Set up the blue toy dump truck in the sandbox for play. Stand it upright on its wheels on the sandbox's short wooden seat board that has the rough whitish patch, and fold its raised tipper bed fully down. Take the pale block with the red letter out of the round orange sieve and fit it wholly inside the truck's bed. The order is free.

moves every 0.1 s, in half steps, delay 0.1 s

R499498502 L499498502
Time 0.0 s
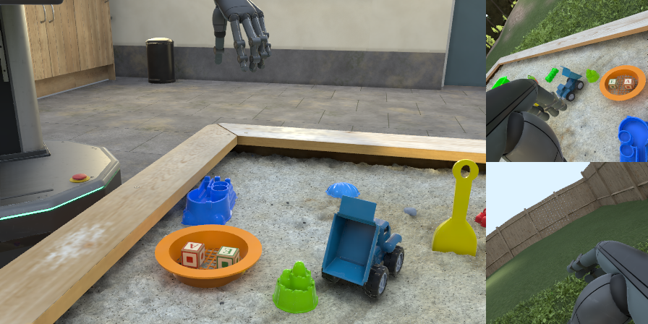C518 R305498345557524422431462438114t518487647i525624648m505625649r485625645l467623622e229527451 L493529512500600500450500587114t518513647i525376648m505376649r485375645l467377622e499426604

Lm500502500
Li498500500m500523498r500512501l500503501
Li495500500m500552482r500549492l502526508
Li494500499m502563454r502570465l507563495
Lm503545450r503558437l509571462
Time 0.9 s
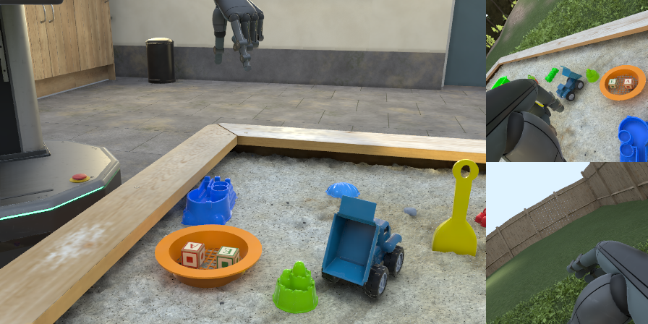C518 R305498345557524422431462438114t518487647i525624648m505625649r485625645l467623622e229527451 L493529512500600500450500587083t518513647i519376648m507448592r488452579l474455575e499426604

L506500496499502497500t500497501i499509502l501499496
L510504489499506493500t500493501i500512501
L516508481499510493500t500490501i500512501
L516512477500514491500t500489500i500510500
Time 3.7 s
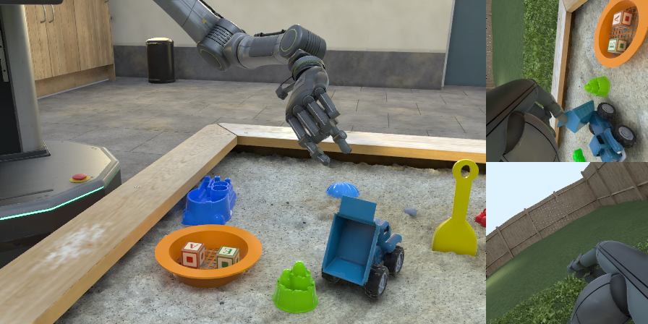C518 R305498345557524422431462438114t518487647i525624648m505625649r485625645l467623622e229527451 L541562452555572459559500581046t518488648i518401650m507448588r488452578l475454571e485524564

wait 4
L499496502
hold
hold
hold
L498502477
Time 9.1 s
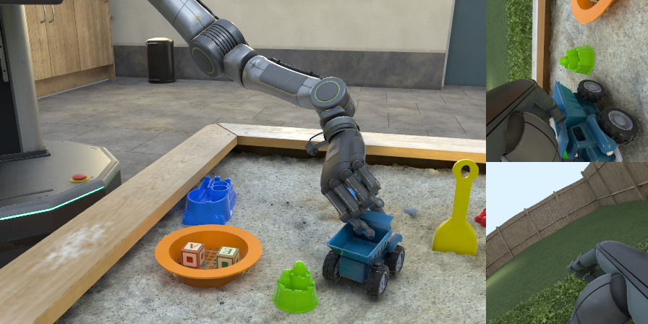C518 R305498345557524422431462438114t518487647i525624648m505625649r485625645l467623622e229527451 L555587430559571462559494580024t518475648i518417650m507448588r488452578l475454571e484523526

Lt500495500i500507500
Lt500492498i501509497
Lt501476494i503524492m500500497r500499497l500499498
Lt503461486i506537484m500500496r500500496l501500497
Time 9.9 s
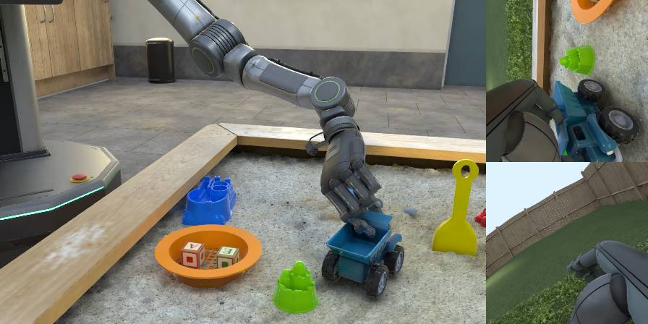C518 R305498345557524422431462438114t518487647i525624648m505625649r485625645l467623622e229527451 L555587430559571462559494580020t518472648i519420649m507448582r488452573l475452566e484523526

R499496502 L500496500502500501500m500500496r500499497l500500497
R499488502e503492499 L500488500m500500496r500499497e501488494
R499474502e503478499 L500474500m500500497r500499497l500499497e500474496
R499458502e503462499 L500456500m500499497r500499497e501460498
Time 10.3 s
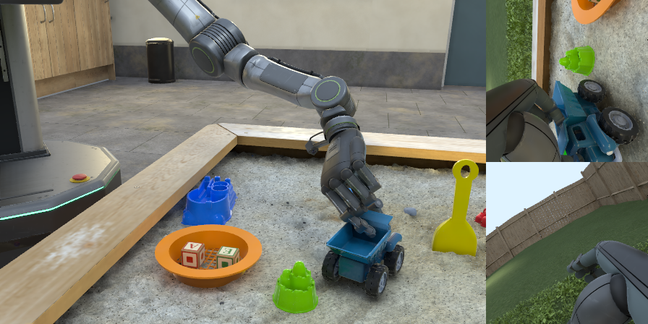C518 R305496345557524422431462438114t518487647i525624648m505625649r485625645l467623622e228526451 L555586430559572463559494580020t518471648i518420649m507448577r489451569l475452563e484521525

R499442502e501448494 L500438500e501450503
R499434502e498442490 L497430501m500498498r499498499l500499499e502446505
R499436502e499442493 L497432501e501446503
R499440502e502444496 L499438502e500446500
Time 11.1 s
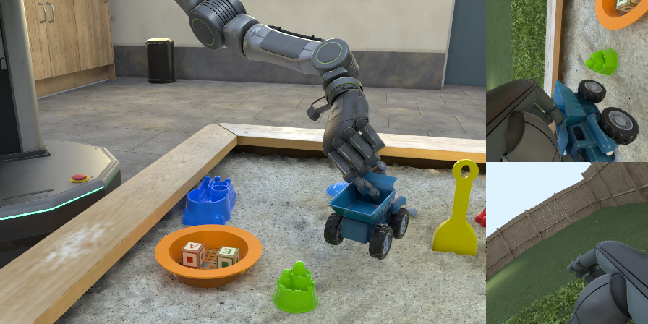C518 R305478345557524422431462438114t518487647i525624648m505625649r485625645l467623622e228507450 L555567430559572463559494580021t518471648i518420649m507446574r488449567l474451561e485504527

R499444502e504448500 L500444500e500444496
R499444502e504448500 L500444500e500444496
R499446502e504450502 L498444499e500444496
R499454502e507454508 L497450501e499444493
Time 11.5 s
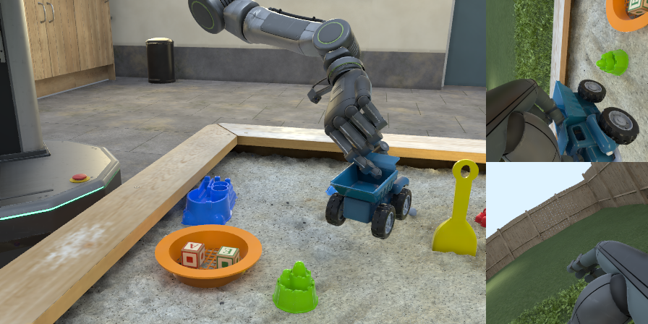C518 R305469345557524422431462438114t518487647i525624648m505625649r485625645l467623622e228499450 L555559430559572463559494580021t518471648i518420649m507446574r488449567l474451561e485496526

R497466501e508466511 L497464501e498454490
hold
hold
hold
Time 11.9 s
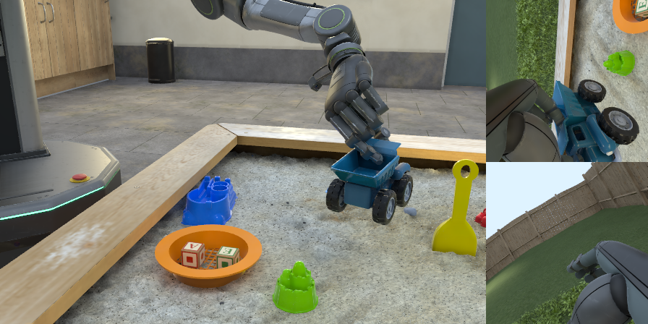C518 R304465345557524422431462438114t518487647i525624648m505625649r485625645l467623622e229494451 L555555430559572463559494580021t518471648i518420649m507446574r488449567l474451561e484490525

hold
L479494516497498501500
L457496532497496501500
L430498555498492499500
L413498566500492500500
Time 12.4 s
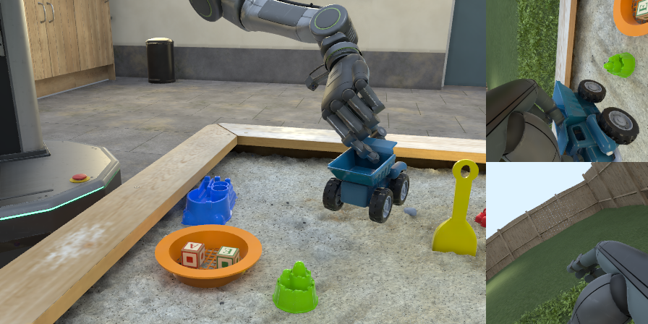C518 R304465345557524422431462438114t518487647i525624648m505625649r485625645l467623622e228494451 L552555433559572463558494581021t518471648i518420649m507446574r488449567l474451561e481495534

R499498502 L400500575500490500500
L393500581500490500500
L387500584498488499500
L385498588498488499500
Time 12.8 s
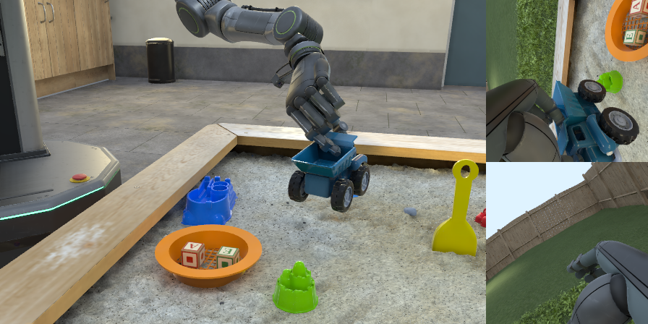C518 R304465345557524422431462438114t518487647i525624648m505625649r485625645l467623622e228494451 L536555445561572467553493584021t518471648i518420649m507446574r488449567l474451561e470504554

L383500587497488501500
L383500587499488502500
L385500588499488502500
L385500588500488500500
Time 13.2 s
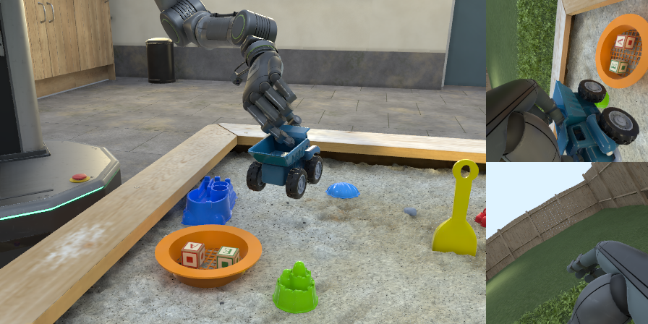C518 R304465345557524422431462438114t518487647i525624648m505625649r485625645l467623622e229494451 L518556460563572471547494588021t518471648i518420649m507446574r488449567l474451561e456510572

L385502588500488500500
L385502588500488500500
L385502588500488500500
L385500588499488502500
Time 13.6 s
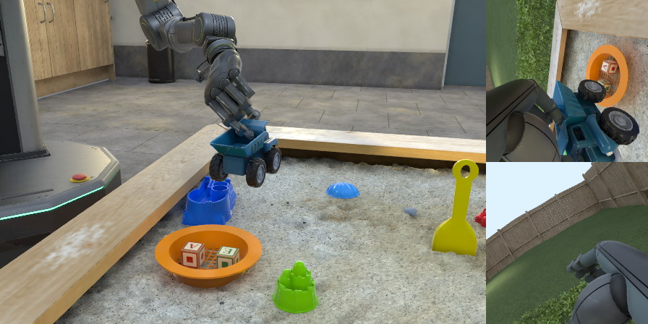C518 R304465345557524422431462438114t518487647i525624648m505625649r485625645l467623622e229494451 L499556474565572475541494591021t518471648i518420649m507446574r488449567l474451561e437513586

L386500586499490502500
L386500586500490500500
L386502586500488500500
L385502588500488500500
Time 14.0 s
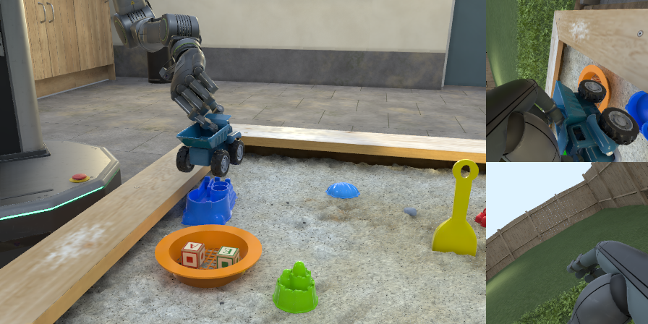C518 R304465345557524422431462438114t518487647i525624648m505625649r485625645l467623622e229494451 L479557491567572480535494594021t518471648i518420649m507446574r488449567l474451561e413512597

L388504585500488500500
L394506583500488500500
L413516568
L434532552499492502500
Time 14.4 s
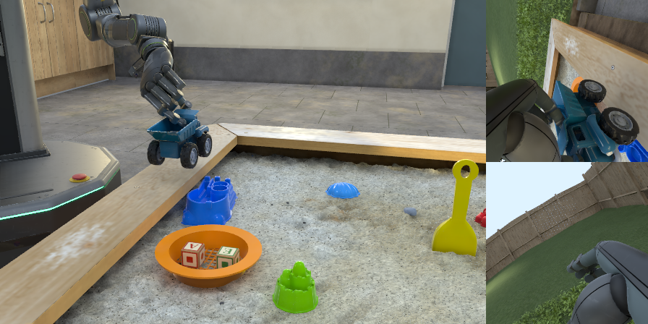C518 R304465345557524422431462438114t518487647i525624648m505625649r485625645l467623622e229494451 L463558503568572484529494596021t518471648i518420649m507446574r488449567l474451561e386507604

L460540531
L479544516
L492538507
L498532504
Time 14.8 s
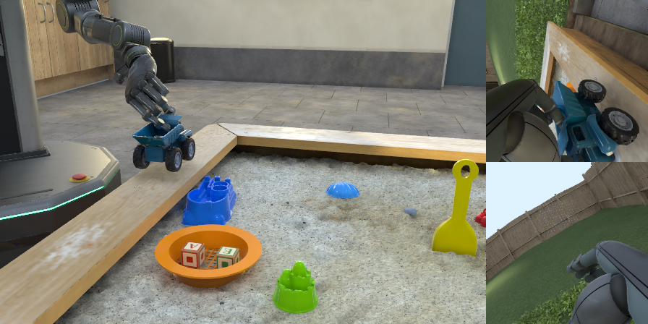C518 R304465345557524422431462438114t518487647i525624648m505625649r485625645l467623622e229494451 L456564508568572485527495596021t518471648i518420649m507446574r488449567l474451561e378504604

L499520502
L500512500500500500500t504464488i506536486r500499499
Lt502484497i502516496r500500499
Lt500501500i501500500r500501500
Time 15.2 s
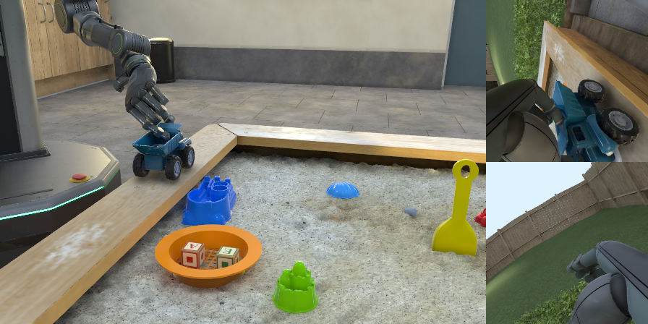C518 R304465345557524422431462438114t518487647i525624648m505625649r485625645l467623622e229494451 L456568508568572485526494596021t518472648i517420649m507446574r488449567l474451561e378505603

Li501500500r500500501
Li501499500
Lt500500499
Lt500501500i500499500
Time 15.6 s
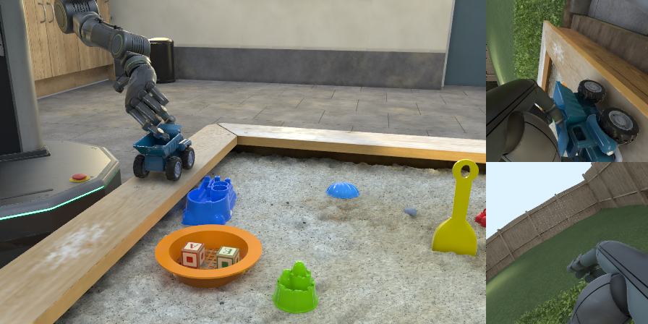C518 R304465345557524422431462438114t518487647i525624648m505625649r485625645l467623622e229494451 L456568508568572485527494596025t518474648i518417650m507446574r488449568l474451561e378505603

Lt500505500i500495500m500501503r500501502l500501502
Lt499508500i499490499m500501507l500501504
Lt500508500i500489500r500503505l500501503
Lt500506500i500492500m500500507r500503505l501502506
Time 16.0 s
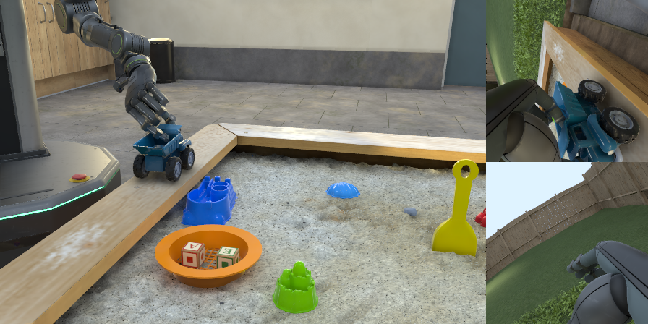C518 R304465345557524422431462438114t518487647i525624648m505625649r485625645l467623622e229494451 L456567508568572485527494596034t518480648i518410649m507447579r488450570l474452563e378505603

Lm500500506r500503505l501501505
Lm500501506r500500502
Lm500501504r500500502l501500502
Lr500500502l500500502
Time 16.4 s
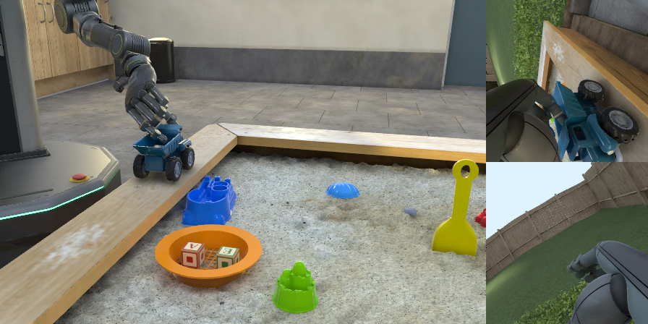C518 R304465345557524422431462438114t518487647i525624648m505625649r485625645l467623622e229494451 L456567508568572485527494596040t518484648i518404649m507448587r488453575l474453569e378505603

Lr500500502l500500502
Lr500499502
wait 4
L502502501
hold
hold
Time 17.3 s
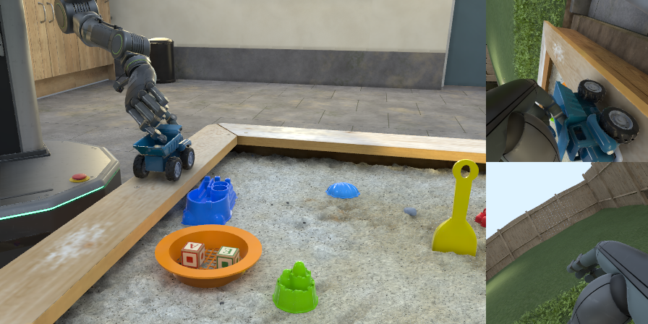C518 R304465345557524422431462438114t518487647i525624648m505625649r485625645l467623622e229494451 L456568508568572485527494596041t518485648i518404649m507448588r488452578l474453571e378505603

hold
L494478504501500503500
L486454502502500505500t500498500i500502500
L481434493503500513500t500496500i500503500
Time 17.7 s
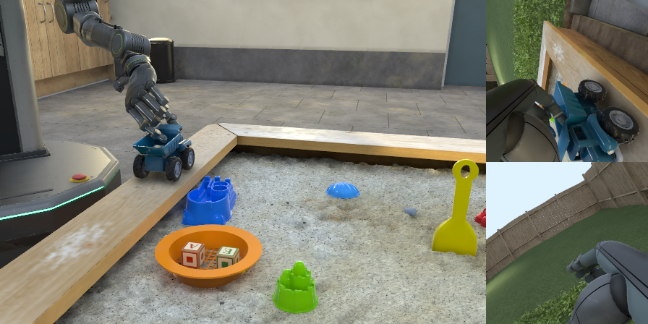C518 R304465345557524422431462438114t518487647i525624648m505625649r485625645l467623622e229494451 L456565508567572486527494596040t518484648i518405649m507448588r488452578l474453571e378504604

L485428477504498520500t500490499i500509499m500500498r500500498l501500498
L504442446506498528500t500498500i500502500m500500501r500500501l501500500
L524460416509496536500t500502500i500498500m500500501r500500501
L543476392511496541500
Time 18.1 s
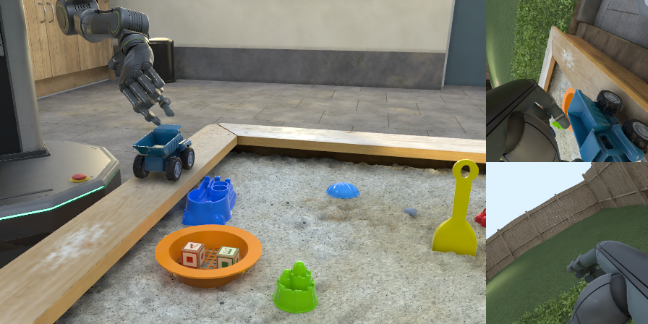C518 R304465345557524422431462438114t518487647i525624648m505625649r485625645l467623622e229494451 L454556502557581489527495596034t518480648i518409649m507448588r488452578l475453571e384509599

L551486380514496545500
L553490375513498546500
L555492371513498546500
L555498371513496546500
